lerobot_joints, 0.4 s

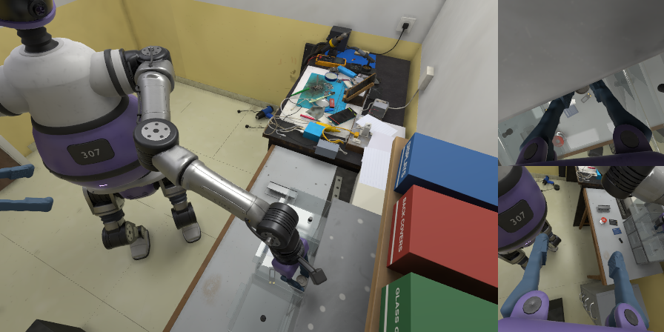R joints 77 26 -50 97 -63 88 -41, 414 -18 458, -33 69 -65, 90 44 1, 100. L joints 89 -9 100 51 88 55 -9, 705 472 225, 36 25 -90, 56 -83 0, 26. Torso joints 241. Camera 809 291 864, -59 22 -78, 33 94 1
{"right_j1.pos": 76.7, "right_j2.pos": 26.3, "right_j3.pos": -50.4, "right_j4.pos": 97.3, "right_j5.pos": -62.6, "right_j6.pos": 88.4, "right_j7.pos": -41.3, "right_grip.pos": 100, "left_j1.pos": 88.6, "left_j2.pos": -9.3, "left_j3.pos": 100.3, "left_j4.pos": 51.0, "left_j5.pos": 88.4, "left_j6.pos": 55.1, "left_j7.pos": -8.6, "left_grip.pos": 26, "t1.pos": 240.8}

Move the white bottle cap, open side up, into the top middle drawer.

{"right_j1.pos": 76.6, "right_j2.pos": 26.4, "right_j3.pos": -50.4, "right_j4.pos": 97.4, "right_j5.pos": -62.6, "right_j6.pos": 88.4, "right_j7.pos": -41.3, "right_grip.pos": 100, "left_j1.pos": 89.3, "left_j2.pos": -10.6, "left_j3.pos": 100.2, "left_j4.pos": 53.3, "left_j5.pos": 88.3, "left_j6.pos": 55.5, "left_j7.pos": -8.8, "left_grip.pos": 21, "t1.pos": 240.9}
